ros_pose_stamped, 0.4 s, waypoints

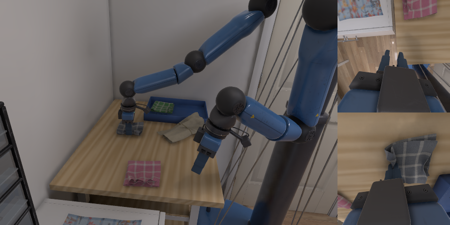R 632 -94 15, 1 -6 -100, 4 -100 6, 3. L 361 300 151, 26 0 -97, -33 -94 -8, 24. Base. Camera 480 828 583, -3 -90 -44, -100 0 6
right_pose: {position: {x: 0.6317, y: -0.0942, z: 0.0147}, orientation: {x: 0.999, y: 0.020, z: 0.002, w: 0.028}}
right_gripper: {position: 0.0033}
left_pose: {position: {x: 0.3611, y: 0.3002, z: 0.1512}, orientation: {x: -0.976, y: 0.174, z: -0.128, w: 0.020}}
left_gripper: {position: 0.0244}
base: {forward: 0.0000, left: 0.0000, turn_left: 0.000}

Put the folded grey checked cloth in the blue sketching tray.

right_pose: {position: {x: 0.6128, y: -0.1438, z: 0.1573}, orientation: {x: 0.997, y: 0.003, z: 0.078, w: 0.020}}
right_gripper: {position: 0.0032}
left_pose: {position: {x: 0.3620, y: 0.2998, z: 0.1510}, orientation: {x: -0.976, y: 0.174, z: -0.127, w: 0.020}}
base: {forward: -0.0001, left: 0.0000, turn_left: 0.000}
